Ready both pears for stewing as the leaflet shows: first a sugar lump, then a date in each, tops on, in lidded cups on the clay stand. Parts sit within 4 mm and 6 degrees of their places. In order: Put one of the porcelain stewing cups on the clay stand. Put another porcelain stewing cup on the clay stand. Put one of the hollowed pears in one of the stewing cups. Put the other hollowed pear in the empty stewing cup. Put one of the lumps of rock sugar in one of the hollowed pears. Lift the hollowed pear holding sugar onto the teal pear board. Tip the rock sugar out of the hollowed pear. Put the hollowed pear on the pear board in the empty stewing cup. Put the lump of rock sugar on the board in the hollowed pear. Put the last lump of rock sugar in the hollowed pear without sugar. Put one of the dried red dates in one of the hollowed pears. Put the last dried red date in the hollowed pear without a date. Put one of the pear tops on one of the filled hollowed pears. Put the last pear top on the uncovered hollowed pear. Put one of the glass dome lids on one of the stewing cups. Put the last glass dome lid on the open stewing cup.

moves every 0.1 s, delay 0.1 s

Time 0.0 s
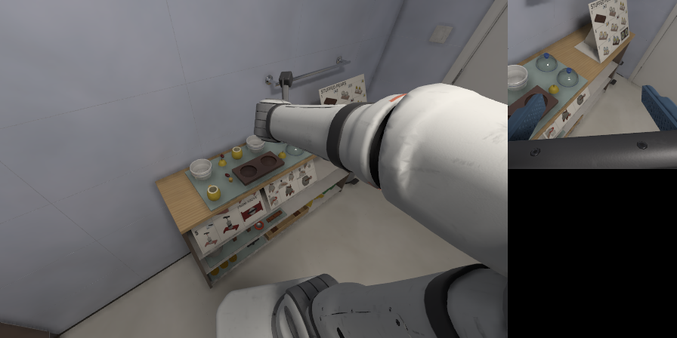C545 R536575376542546579590470470110e540518247

hold
R494504503499498500500
R484512507498494499500
R473521512497490498500
R464529516497486498500
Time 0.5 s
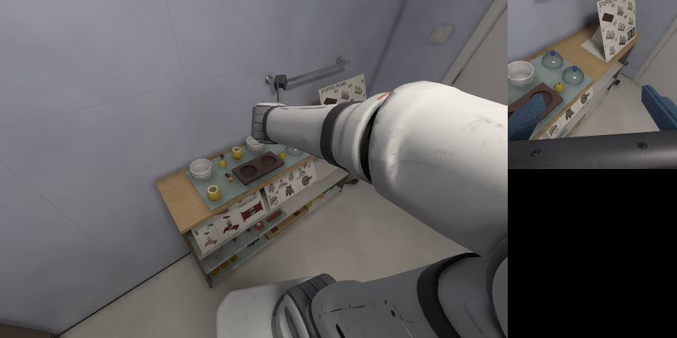C545 R530580378536547581592468478110e539517251

R458533518496484499500
R456534518495482500500
R455534518494481501500
R456534517493482502500
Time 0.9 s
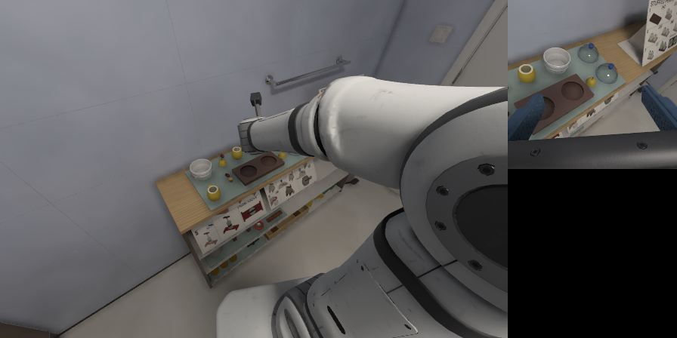C545 R511595387515553583594467504110e534516265

R457533517492482503500
R458532516492482503500
R459532515492483503500
R459532515491483503500
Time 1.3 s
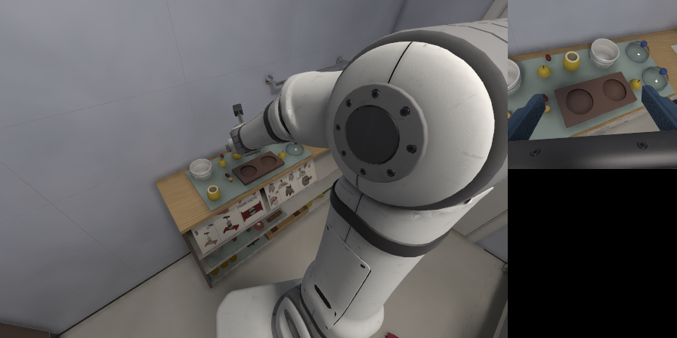C545 R495607393495562579592471528110e529517276

R459532515490483504500
R459532515491483504500
R458532515491484504500
R457532515491484505500
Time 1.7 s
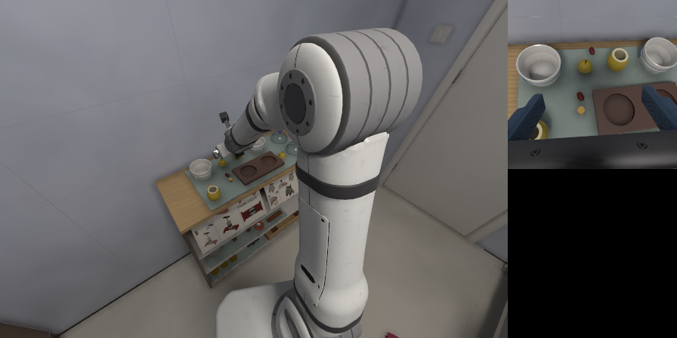C545 R478622399474571565583481553110e522520293

R457532516492484505500
R457532516493484504500
R457532516493485504500
R458531516494487503500
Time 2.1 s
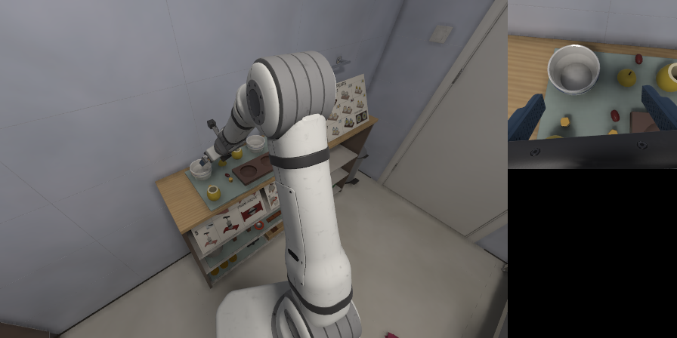C545 R459636406456576548569494572110e513529312

R465526514496490502500
R474519510497494501500
R485510506499497501500
R494504503
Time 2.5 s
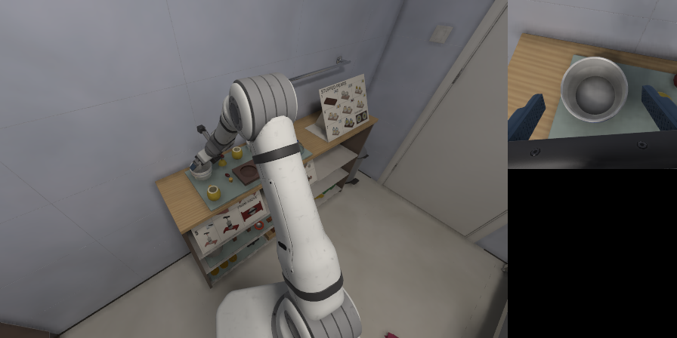C545 R446647411449578537559500581110e505540326

hold
hold
R500499500
hold
R500504500
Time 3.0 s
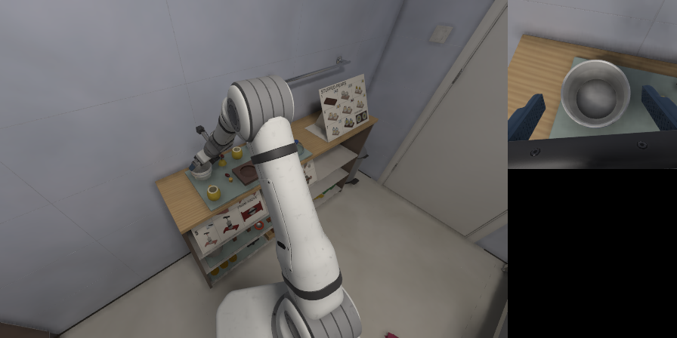C545 R445647412449577537559500581110e504541327

R499511502
R498518503
R497524504
R494523506
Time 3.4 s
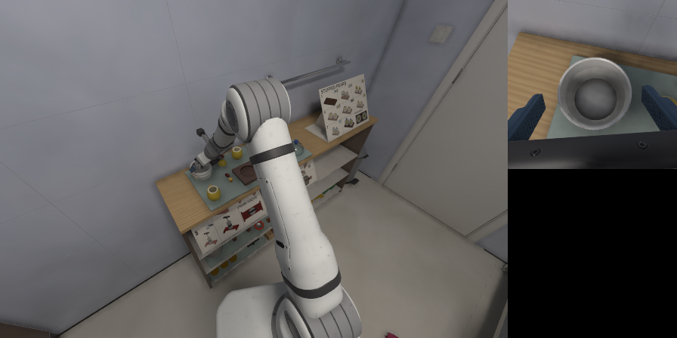C545 R444652413449577537559500581110e503544329

R491520507
R491515507
R492510505
R495506503
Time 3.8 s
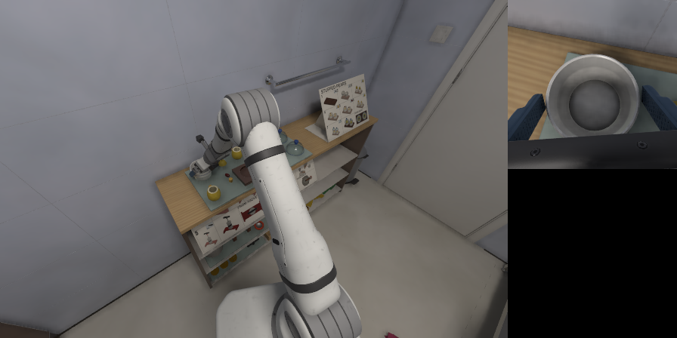C545 R441661416449577537559500581110e499551335

hold
hold
R500499500500500500483
hold
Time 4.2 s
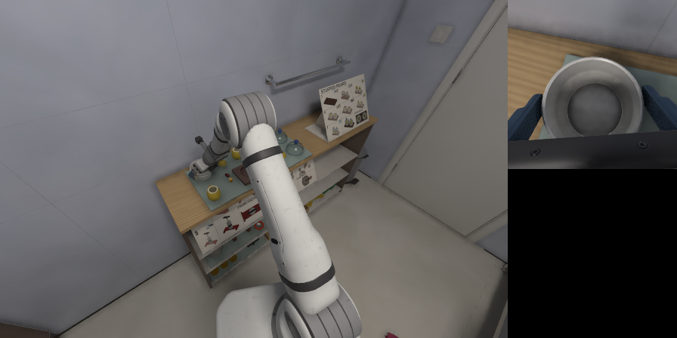C545 R440662416449577537559500581110e499552336

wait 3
R500500500500500500492
hold
hold
R501489500
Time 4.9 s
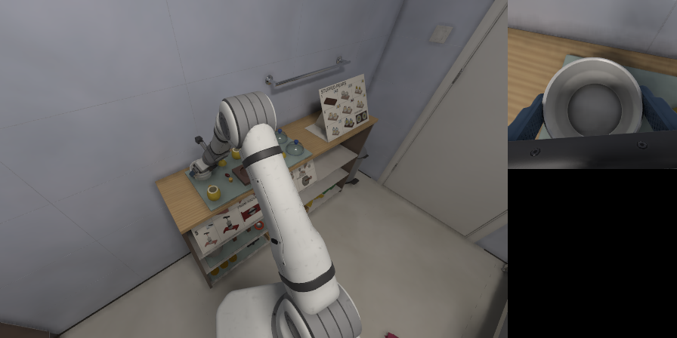C545 R440662416449577537559500581099e499552336

R504478500
R515469500500502500500
R528468501500505500500
R540477502500507500500
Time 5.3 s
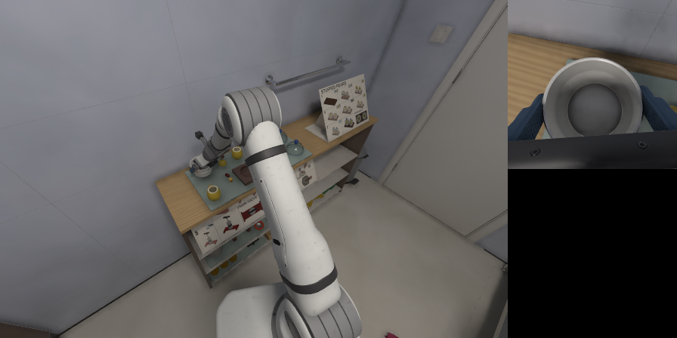C545 R444653416449577538560500580099e504544330

R548489503500508500500
R551499503500509500500
R552504503500510500500
R552507502500509500500
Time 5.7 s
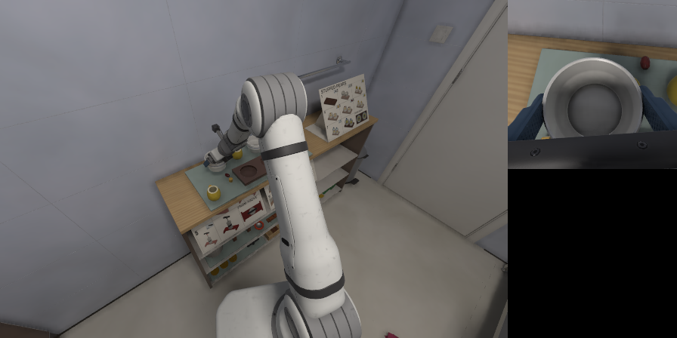C545 R465649417454577545570500572099e513539328

R552508502500509500500
R551508502500508500500
R547508502500507500500
R537506501500505500500
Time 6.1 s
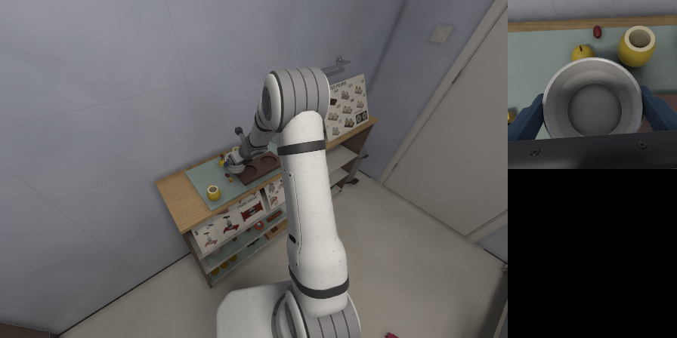C545 R484652418460577549577500563099e520538328

R525504500500503499500
R513502500
R504500500500501500500
hold
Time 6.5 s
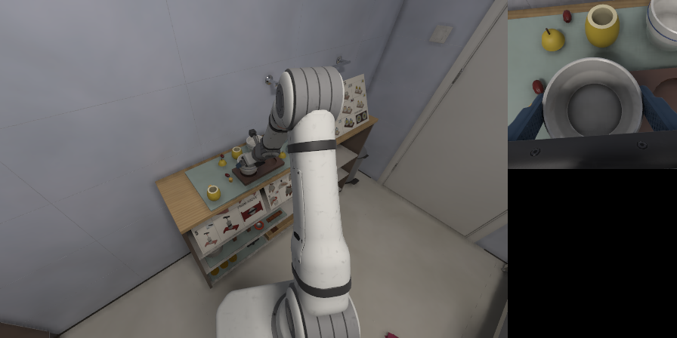C545 R496654418463577551581500559099e525538329

hold
hold
hold
R499504500
R499509499499500499500
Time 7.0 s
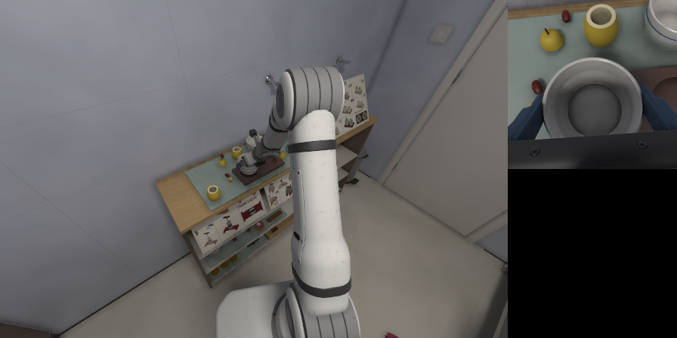C545 R496654418463577551581500559099e525538329

R499510499
R499507500
R500506499
R500506499500500500511
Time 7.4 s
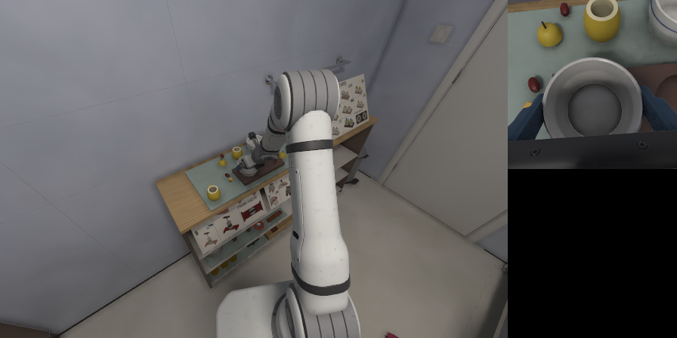C545 R496658418463578551581500559099e524540331

R500504500
hold
hold
hold
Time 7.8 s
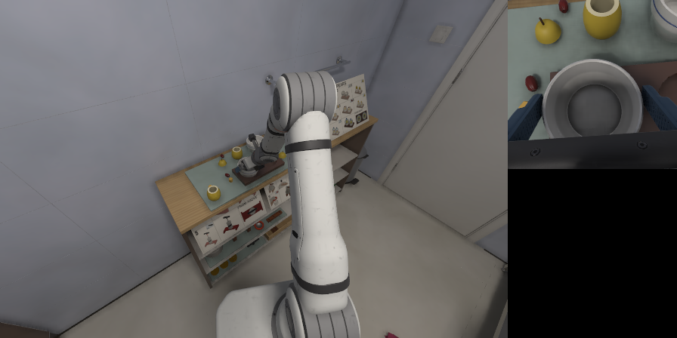C545 R496660418463578551581500559110e524541333

hold
R500487500
R500474500
R502462503
R503459509500501501500
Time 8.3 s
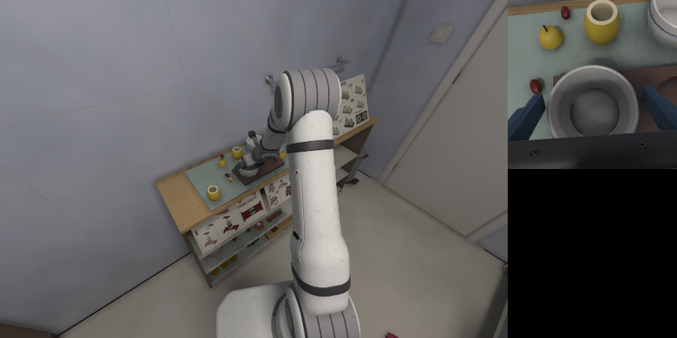C545 R496653418463578551581500559110e525536327

R508471524501502501500
R513488539501503501500
R516505549501504501500
R517514551501504501500
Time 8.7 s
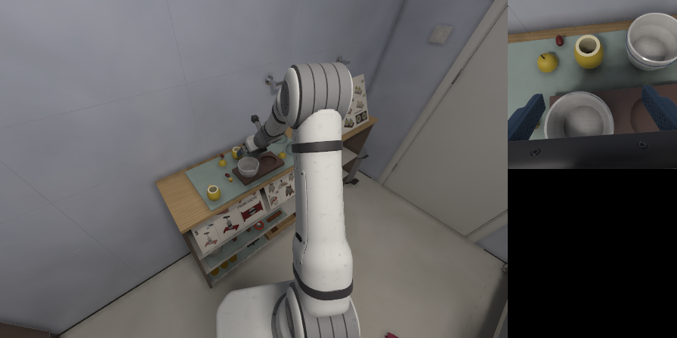C545 R500643431464577553583500556110e527540331

R517517550502504501500
R516517547502504501500
R513514537501503500500
R508510526501502500500
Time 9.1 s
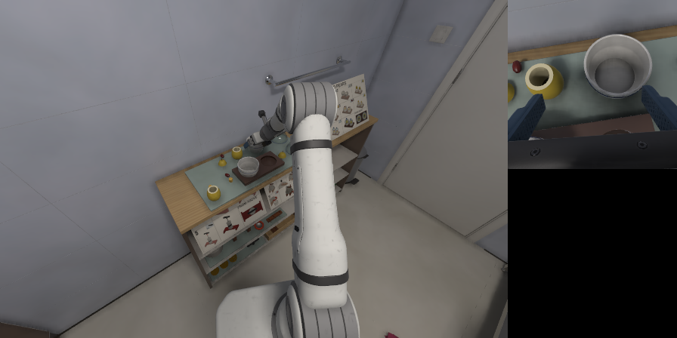C545 R507650451466576556586501551110e530553344

R504505513
hold
R500499500
R500499500
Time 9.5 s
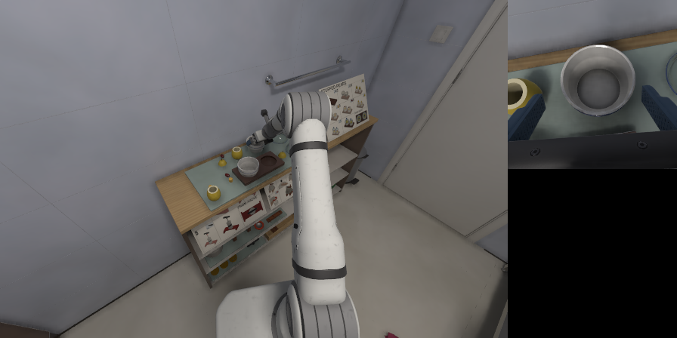C545 R509652456467575557586500550110e530556347

hold
R500501501
R499506507
R497512514
R494518519
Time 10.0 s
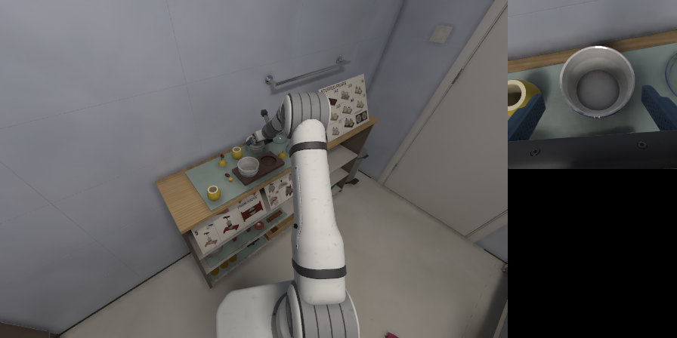C545 R509654459467575557586500550110e530559349

R492520519
R493517514
R495512509
R497505505
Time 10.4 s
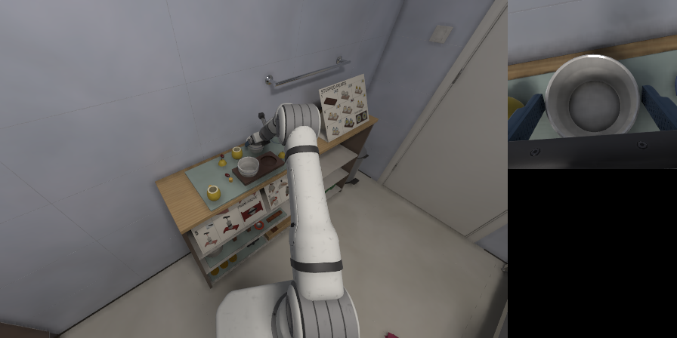C545 R506661466467575557586500550110e529568355

hold
hold
R500500499500500500483
hold
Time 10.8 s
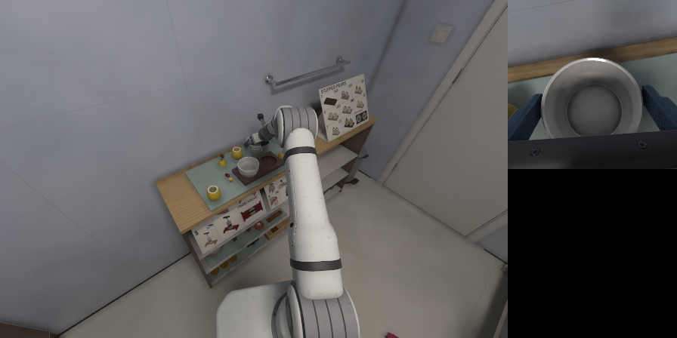C545 R505662467467575557586500550110e528569355

hold
hold
hold
hold
R500499500500500500494
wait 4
R500498499
hold
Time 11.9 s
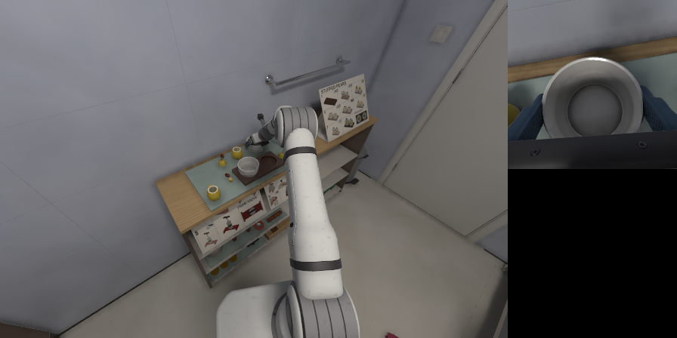C545 R505662467467575557586500550098e528569355

hold
hold
R501487499
R502475497
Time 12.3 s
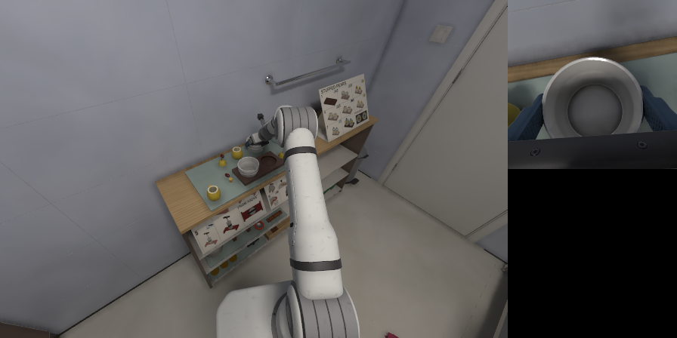C545 R505662466467575557586500550098e528568355

R506467488500499500500
R512468478500498500500
R519481466500498500500
R523497457500497500500
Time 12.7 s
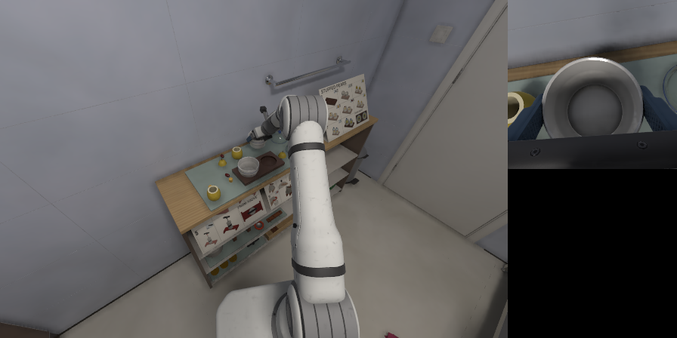C545 R510649457466575556585500552098e531555346

R524508455500497500500
R523512457500497500500
R518511465
R513508476
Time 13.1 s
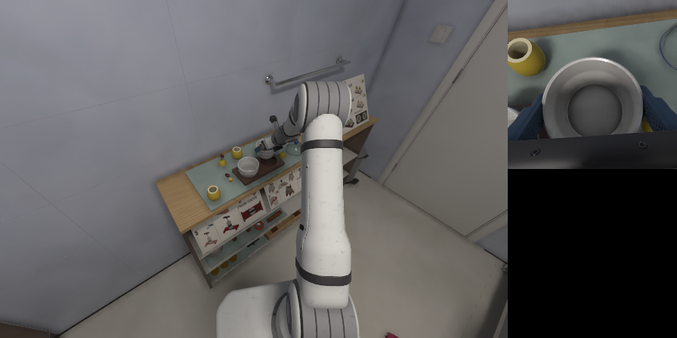C545 R519653440464575555583500555098e537547339

R506504488
R502502496
hold
hold
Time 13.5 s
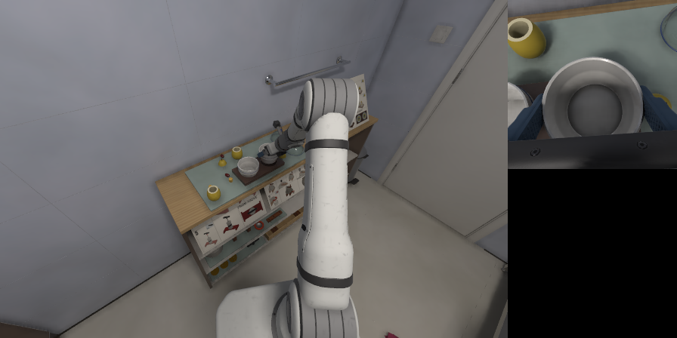C545 R521654436464575555583500555098e538546338

R501504500499500500500
R502509500
R502510500499500500500
R501508499
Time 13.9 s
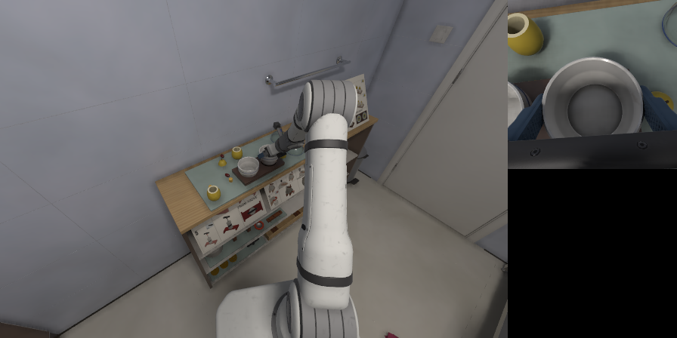C545 R521658436464576554583501555098e538547340

R500506499
R500506500500500500512
R500504500
hold
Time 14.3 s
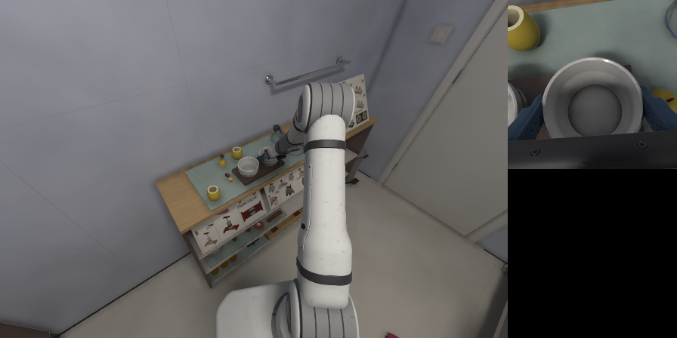C545 R521660437463576554583501555103e538549341

R500500499
hold
hold
hold
R500490500
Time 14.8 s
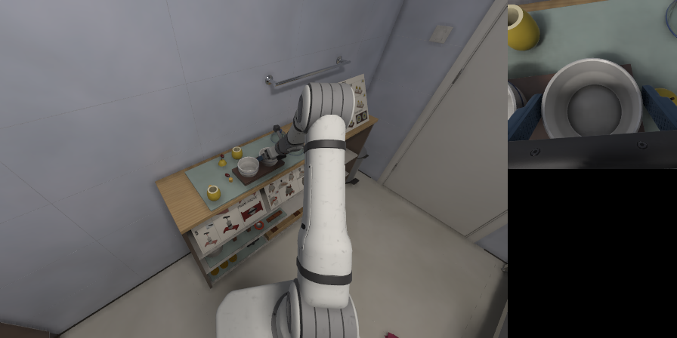C545 R521660436464576554583501555110e538549341

R499480500500500500468
R496472500
R490471501500499500500
R476479504500498500500
